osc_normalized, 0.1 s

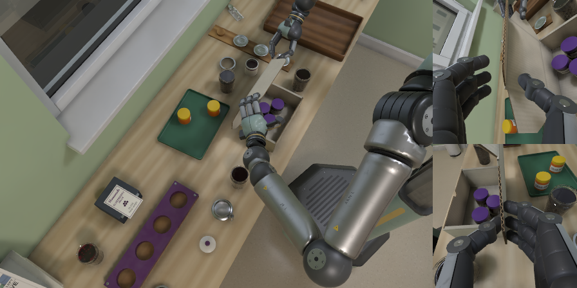R 577 39 179, -29 82 -50, 95 33 -1, 0, tips 0 -10 145, 23 7 146, 0 7 147, -23 7 146. L 439 291 270, 69 -66 -30, -53 -18 -83, 35, tips 0 27 145, 23 -28 146, 0 -26 146, -23 -26 147. Base. Camera 57 777 1288, 32 -27 -91, -65 -76 0

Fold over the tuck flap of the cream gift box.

[0.000, 0.000, 0.000, 0.000, 0.000, 0.000, 0.99, 0.000, 0.000, 0.000, 0.000, 0.000, 0.000, 0.000, 0.000, 0.000, 0.000, 0.000, 0.000, -0.018, 0.044, 0.032, -0.039, 0.107, -0.006, 0.43, 0.000, 0.000, 0.000, 0.000, 0.000, 0.000, 0.000, 0.000, 0.000, 0.000, 0.000, 0.000, 0.000, 0.000, 0.000]
